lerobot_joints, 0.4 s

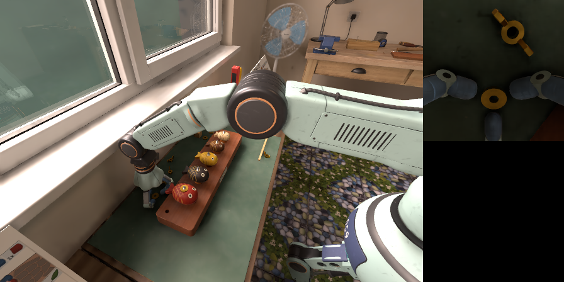R joints -6 68 47 -1 57 -165, 644 68 8, -1 0 -100, -99 16 1, 36, tips 0 -26 132, 22 13 132, -22 13 132. Torso joints 254. Base. Camera 291 363 592, 32 -71 -63, -92 -40 -1
{"j1.pos": -5.7, "j2.pos": 68.5, "j3.pos": 46.7, "j4.pos": -1.1, "j5.pos": 56.5, "j6.pos": -164.5, "grip.pos": 25, "thumb_x.pos": 0.0, "thumb_y.pos": -26.0, "thumb_z.pos": 132.4, "index_x.pos": 22.3, "index_y.pos": 12.9, "index_z.pos": 132.4, "middle_x.pos": -22.3, "middle_y.pos": 12.7, "middle_z.pos": 132.4, "t1.pos": 253.7, "forward.pos": 0.0, "left.pos": 0.0, "turn_left.pos": 0.0}

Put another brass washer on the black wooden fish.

{"j1.pos": -5.7, "j2.pos": 68.6, "j3.pos": 46.7, "j4.pos": -1.1, "j5.pos": 56.4, "j6.pos": -164.4, "grip.pos": 19, "thumb_x.pos": 0.0, "thumb_y.pos": -22.0, "thumb_z.pos": 132.4, "index_x.pos": 18.3, "index_y.pos": 10.9, "index_z.pos": 132.4, "middle_x.pos": -18.4, "middle_y.pos": 10.6, "middle_z.pos": 132.4, "t1.pos": 253.7, "forward.pos": 0.0, "left.pos": 0.0, "turn_left.pos": 0.0}
